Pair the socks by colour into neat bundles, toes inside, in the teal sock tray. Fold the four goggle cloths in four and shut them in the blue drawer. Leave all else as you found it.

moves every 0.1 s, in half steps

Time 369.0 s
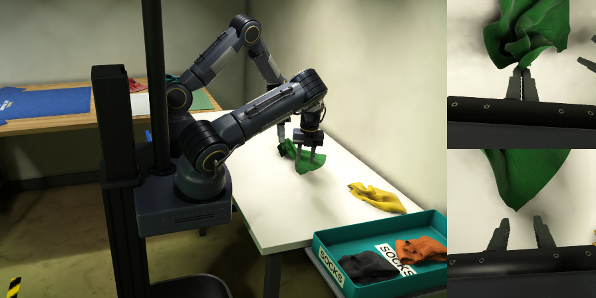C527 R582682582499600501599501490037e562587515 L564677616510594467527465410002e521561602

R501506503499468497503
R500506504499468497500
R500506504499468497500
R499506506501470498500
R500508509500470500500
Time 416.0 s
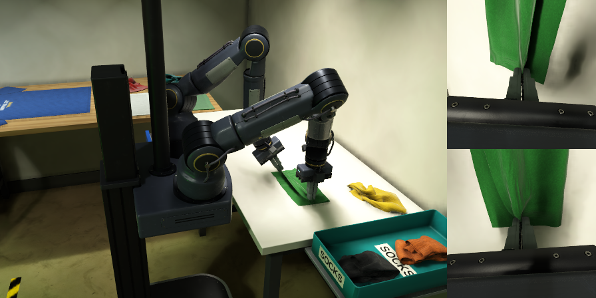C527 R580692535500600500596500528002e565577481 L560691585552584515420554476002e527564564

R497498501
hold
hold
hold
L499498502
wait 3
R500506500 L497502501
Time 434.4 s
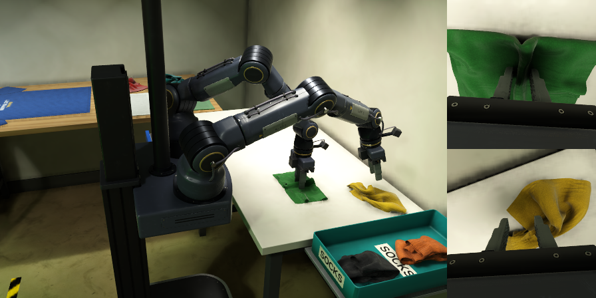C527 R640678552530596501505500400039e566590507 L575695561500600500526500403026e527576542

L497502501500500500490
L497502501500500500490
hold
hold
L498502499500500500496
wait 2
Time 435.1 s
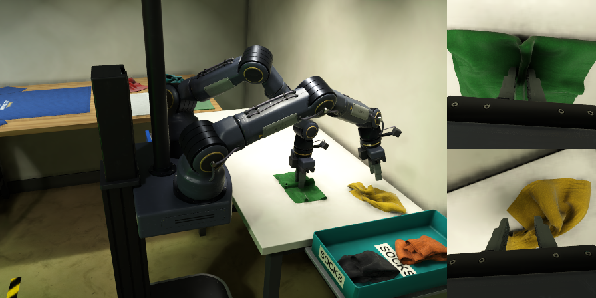C527 R640679552530596501505500400039e566590507 L575695561500600500526500403016e527577542

hold
hold
L497502501500500500493
L497502501500500500493
hold
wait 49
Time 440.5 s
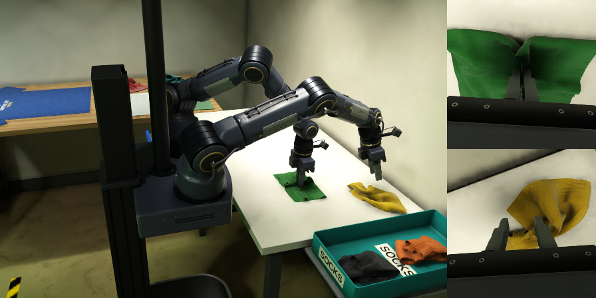C527 R640678552530596501505500400039e566590507 L575695561500600500526500403003e527576542

L497492501
L497482501
L497468501500500500495
L497456501
L497448501
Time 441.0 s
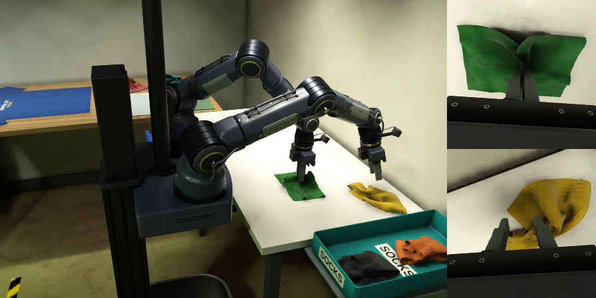C527 R640678552530596501505500400039e566590507 L575687561500600500526500403003e524572542

L497446501
L496438503
L494434503
L486436513e471466503
L480440524e471466507
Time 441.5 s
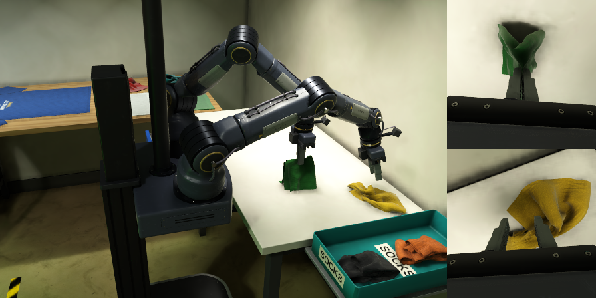C527 R640678552529596501505500400039e566590507 L573672562500600500526500403003e516562543

L471454541e478466520
Re505508496 L462470557
L459480564500498500500
L456486565
L456490565500498500500
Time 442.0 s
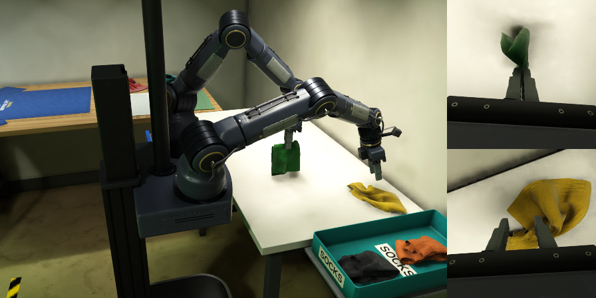C527 R640679552529596501505500400039e566590506 L562664579500600500527499404003e511553551

L459494564
L467496553502498501500
L476496537
L486498517
hold
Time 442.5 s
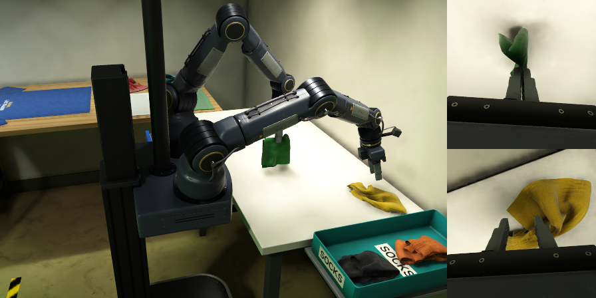C527 R640678552530596501505500400039e566590506 L556663589500600500528500404003e509549559

L497500501
hold
hold
L498498499
hold
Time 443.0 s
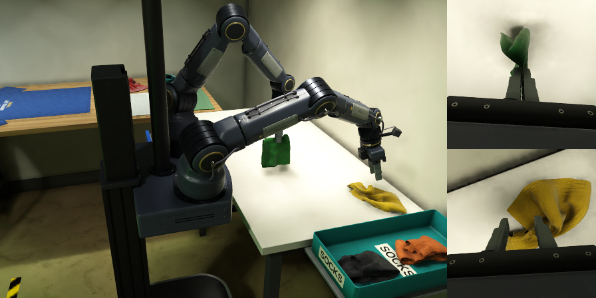C527 R640678552530596501505500400039e566590506 L556663589500600500528500404003e509549559

hold
hold
hold
hold
hold
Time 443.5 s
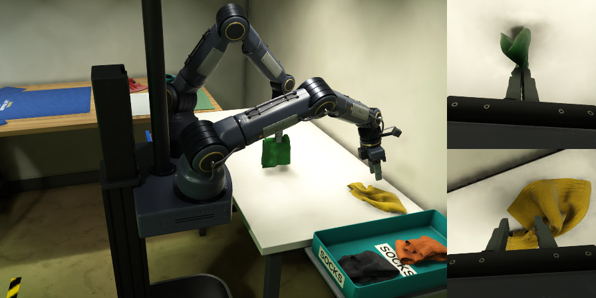C527 R640678552530596501505500400039e566590506 L556663589500600500528500404003e509549559

hold
hold
hold
hold
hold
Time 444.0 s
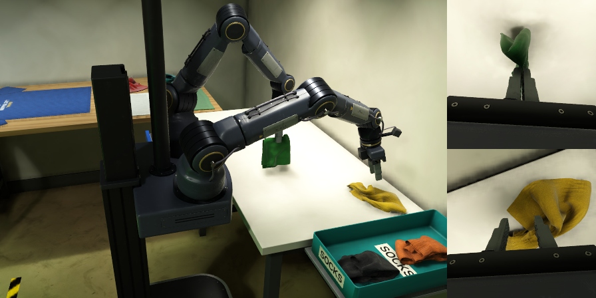C527 R640678552530596501505500400039e566590506 L556663589500600500528500404003e509549559

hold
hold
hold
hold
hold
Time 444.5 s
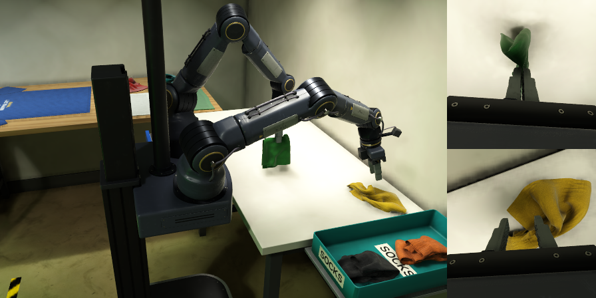C527 R640678552530596501505500400039e566590506 L556663589500600500528500404003e509549559

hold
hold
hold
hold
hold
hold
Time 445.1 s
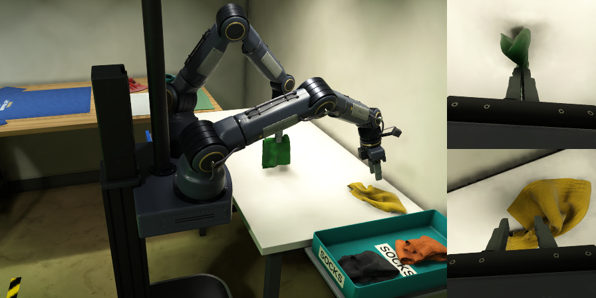C527 R640678552530596501505500400039e566590506 L556663589500600500528500404003e509549559

L486498517498500499500e502500508
L475498539e500494525
L461500559e496488546
L447500573498500499500e492484557
L437498578496500498500e488482564
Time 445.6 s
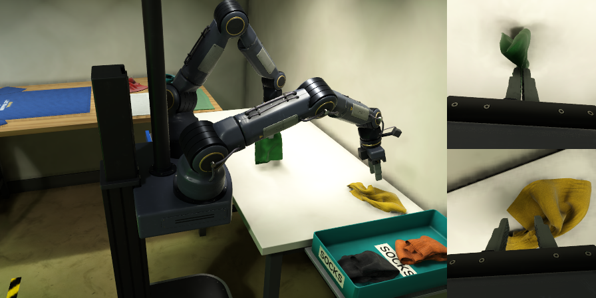C527 R640679552529596501505500400039e566590506 L548663601500600499528499404003e508546568

L435498574496500498500
L430498571
L427498567497500501500
L425498559496500500500
L420500555494498499500
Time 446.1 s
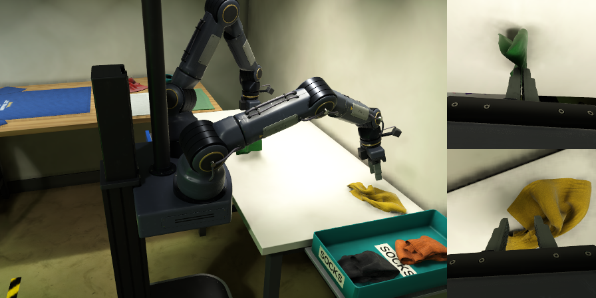C527 R640679552530596501505500400039e566590506 L528663621502600495528494404003e500541586

L416500550
L413498544496500500500e458492548
L408500532494502499500e456492544
L407502525494500499500e453494541
L403506520494500499500e451496540
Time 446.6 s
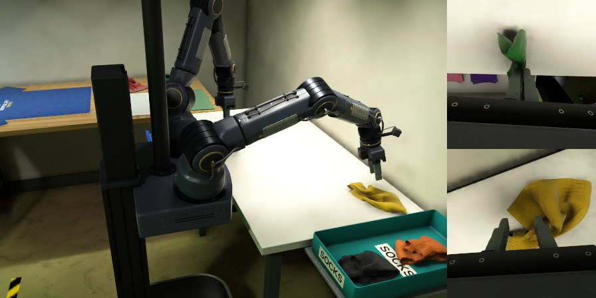C527 R640678552530596501505500400039e567590506 L507663631503599489528489405003e486538600

L402508513494500499500e455500537
L401510510492500498500e458502536
L401514506492500498500e467506536
L408520502494500499500e484512539
L415530497494500499500e501520548
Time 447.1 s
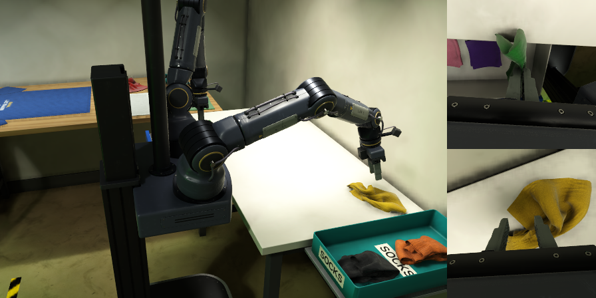C527 R640678552530596501505500400039e567591506 L477667634506598482528481406003e475539611

L440546493494500499500
L463562489
L476570489497500501500
L482572490
L487574491
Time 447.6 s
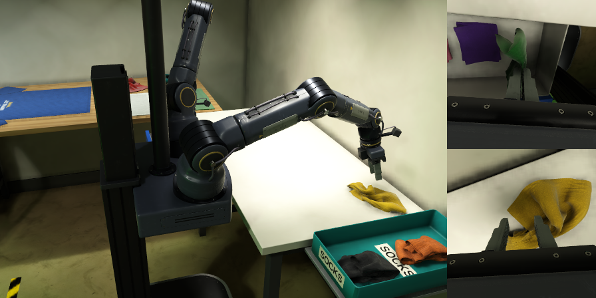C527 R640679552530596501505500400039e567591506 L467685632506597478527477407003e480553631

L490572493499500497500
L494570494e488568564
L496568495e490568556
L496566498500500500500e484566550
L497560501498500499500e479560543
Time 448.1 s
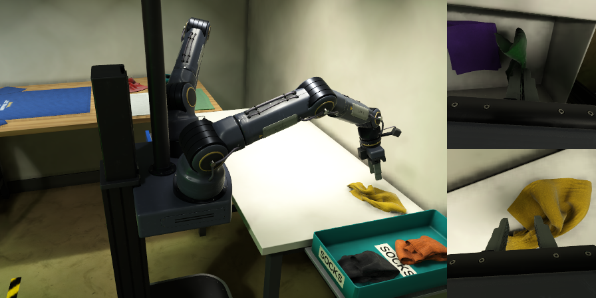C527 R640678552530596501505500400039e567591506 L466705631507597477527476407003e476571648

L497560501
L497556505498500499500
L494544519494500499500
L489534533492500498500
L486526542490500497500
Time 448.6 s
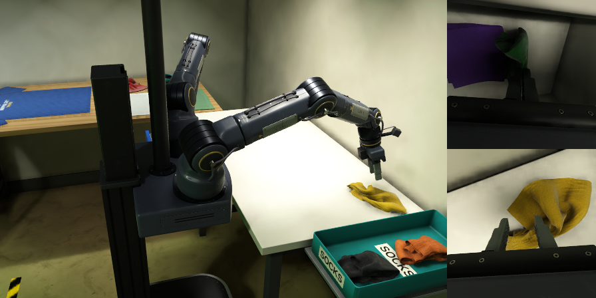C527 R640678552530596501505500400039e567591506 L465719636508596472527471408003e476587656

L484520546488500496500
L484518546488500496500
L486520542488500496500
L486526542488500496500
L485530540488500496500
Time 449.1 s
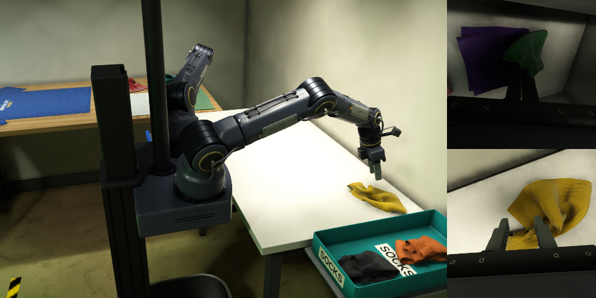C527 R640678552530596501505500400039e567590506 L461726648512591461525459412003e479599659

L486532538488498496500
L489534537488498496500
L488536535488500496500
Re501504503 L489536533490500497500e491568504
L490530527492500498500
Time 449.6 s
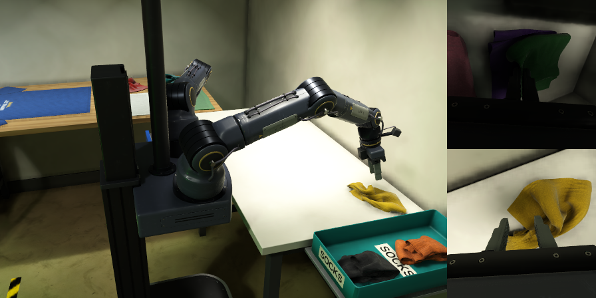C527 R640678552530596501505500400039e567591506 L458736659515586451524448418003e476617661

L495520518494500499500
L496510507496500498500
hold
L498498499
hold
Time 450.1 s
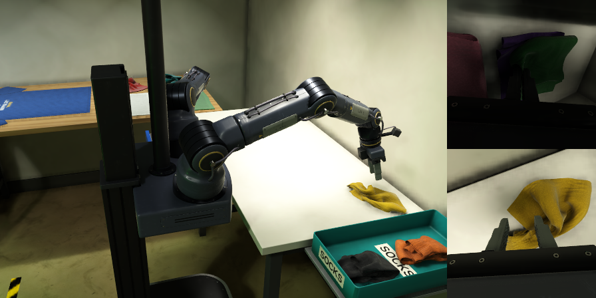C527 R640678552530596501505500400039e567591506 L457739661516584448524445420003e474622661

hold
L499498502500500500513
L497498505
hold
hold
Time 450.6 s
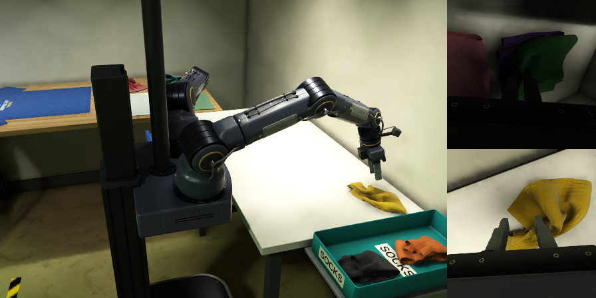C527 R640678552530596501505500400039e567591506 L456738662516584447524445420014e474623661

hold
L500502500
hold
hold
hold
L498500504504500502500
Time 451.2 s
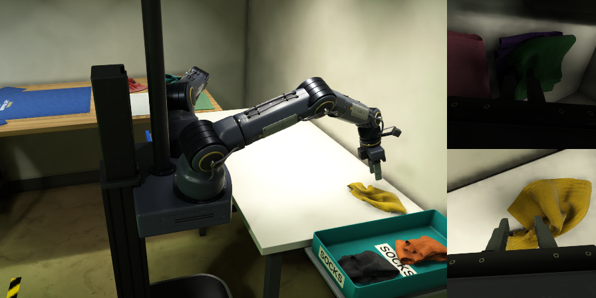C527 R640678552530596501505500400039e566591506 L457738662516584447524445420015e474623661

L496498512508500502500
L492496519512500502500
L493490521516500504512
L493480521521500507500
L495470518527500508524
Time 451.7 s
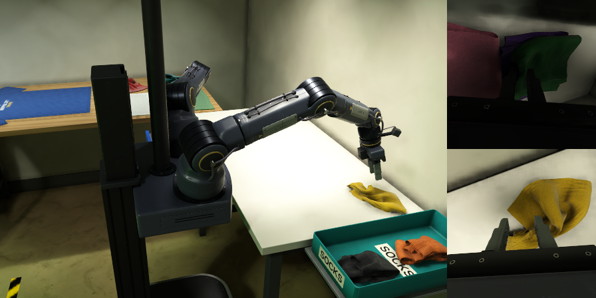C527 R640678552530596501505500400039e567591506 L455736668511591461526459412021e475617661

L496456512532500508500
L497444505531500510500
L496432498529500509500
L497418494529500509500e504394472
L496412486526500507500e498396465
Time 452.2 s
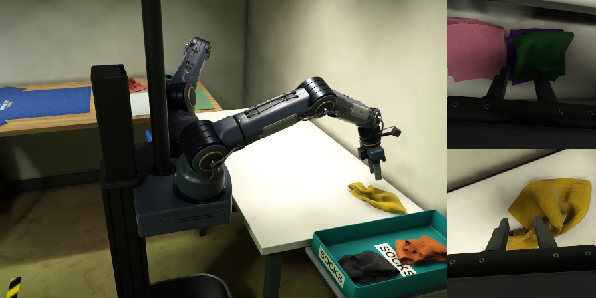C527 R640678552530596501505500400039e567591506 L454718669503599489528488405040e477590657

L497414480519502506500
L495416475516502504500
L497420471510500503500
L498436474
L500456479502500501500
